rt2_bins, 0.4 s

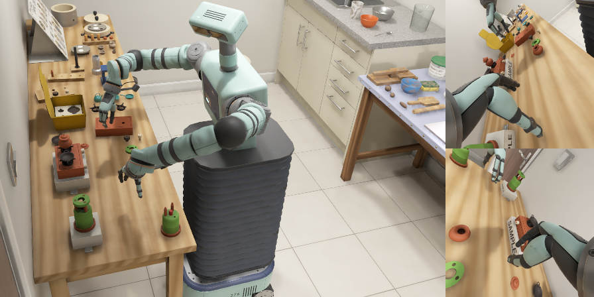R 477 -75 148, 0 0 -100, 69 72 0, 11, tips 12 23 105, 13 56 105, 5 37 62. L 451 252 104, -1 0 -100, -37 93 0, 81, tips 13 10 103, 18 -89 104, 3 -90 105. Base. Camera 624 1467 1164, -30 -75 -59, -94 32 7

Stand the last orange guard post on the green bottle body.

0 128 128 128 128 128 128 219 128 128 128 128 128 128 128 128 128 128 128 128 128 128 128 0 128 128 128 128 128 128 128 128 128 131 26 128
